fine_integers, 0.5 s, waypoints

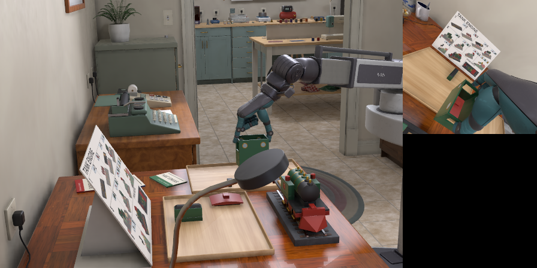R 697 239 221, 1 0 -100, 99 -13 1, 53, tips 15 -4 122, 16 95 121, 7 32 71, -8 28 65, -17 31 57. Base. Camera 1175 1698 659, -21 -94 -26, -97 23 -3
69685,23924,22052,23602,20683,106,5261,1515,-364,12216,1582,9548,12098,654,3247,7078,-777,2841,6467,-1716,3076,5701,0,0,0

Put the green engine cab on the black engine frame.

59597,27509,23922,23632,20726,13,3713,1656,2344,12209,1633,7583,12356,650,3255,7129,-793,2855,6350,-1666,3078,5747,-2,-2,1
